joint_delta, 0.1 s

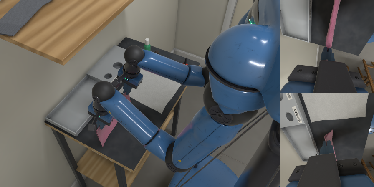R joints -26 14 102 -5 -106 115, 503 -29 911, 20 1 -98, -98 1 -20, 3. L joints -7 8 110 -1 -107 -84, 503 172 912, 19 0 -98, -98 1 -19, 2. Torso joints 703. Base. Camera 65 608 1794, 33 -56 -76, -88 -48 -2

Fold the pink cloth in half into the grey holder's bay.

R517538496475519477501 L494545491492523496501 B500500500
